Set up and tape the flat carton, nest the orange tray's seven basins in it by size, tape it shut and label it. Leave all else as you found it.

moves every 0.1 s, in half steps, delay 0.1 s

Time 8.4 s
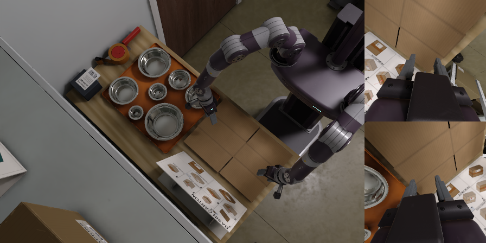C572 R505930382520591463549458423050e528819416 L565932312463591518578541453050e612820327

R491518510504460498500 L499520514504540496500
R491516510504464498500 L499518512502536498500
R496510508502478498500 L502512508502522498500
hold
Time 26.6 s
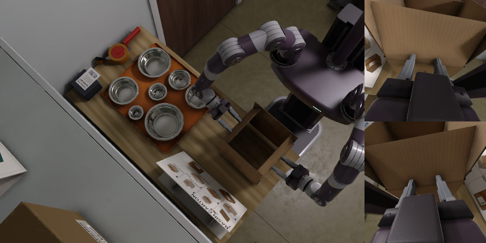C572 R532901363562547438430499429055e528814413 L576901321437543564572501570050e628816313

R515502491527502526500 L489502513472498472500
R517504489527502526500 L489502513472498472500
R519506491527500526500 L489504513474498472500
R516506493529498526500 L491504512472498470500
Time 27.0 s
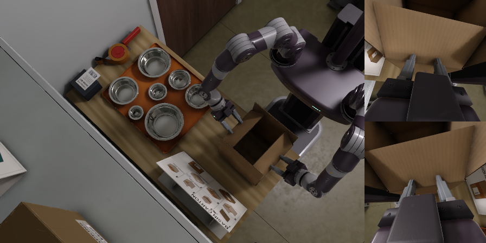C572 R533901362550569448429499430055e537803410 L575902322447567552571500571050e625804322

R514508493529498526500 L491506512472500470500
R514510493527498526500 L491508510474502472500
R512514495527496524500 L493510510474502472500
R512516495527496524500 L493512510474502472500
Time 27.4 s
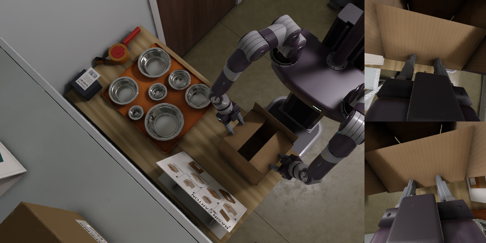C572 R534902361534587464428499430055e546796405 L574902323463586536570500571050e621796331

R510510497523494523500 L494512508475502475500
R502484504509484515500 L494512506485502485500
R493454510492470506500
R493440510484464503500
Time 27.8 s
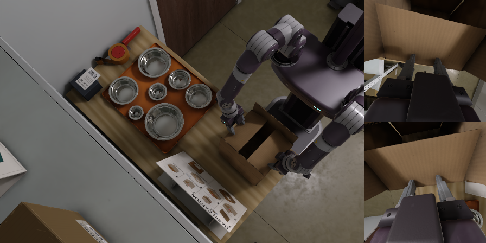C572 R534898362525593473436495424055e551790405 L574903323474593525570500571050e618793336

R500444504484462505500
R506456496486462507500 L500508508
R513468491487462509500
R515472487489462509500
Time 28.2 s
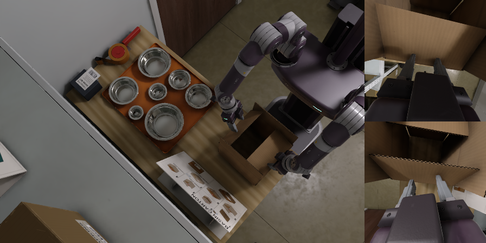C572 R535889361528592471459484410055e555786408 L574903324474593526571501570050e618793336

R517474487489464509500
R515474485487464511500
R517474485487464509500
R517474485487464509500
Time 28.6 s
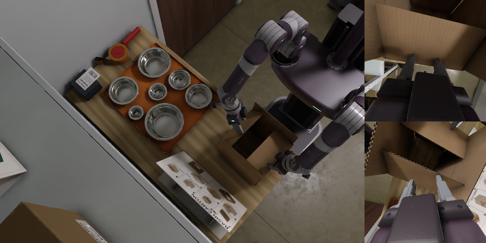C572 R538883358528592471486474404055e558784409 L574903324474593526571501570050e618793336

R515476487487464511500
R515478487487466511500
R515478487489464509500
R513482489489464509500
